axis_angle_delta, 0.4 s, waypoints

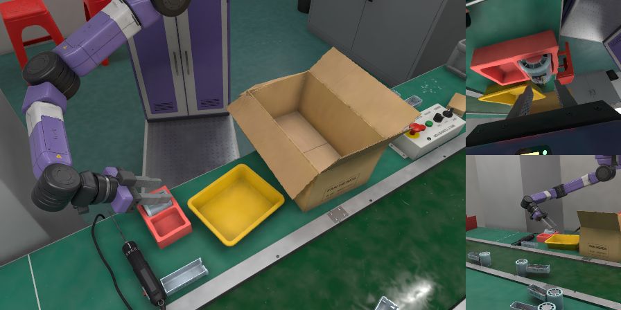R 757 -58 82, -34 68 -64, -89 -45 0, 48. Camera 1284 59 802, -65 9 -75, 13 99 0

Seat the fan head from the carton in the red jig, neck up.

position: 0.0 0.0 0.0; rotation: -0.07 0.99 0.14 0.2; gripper: 4.3
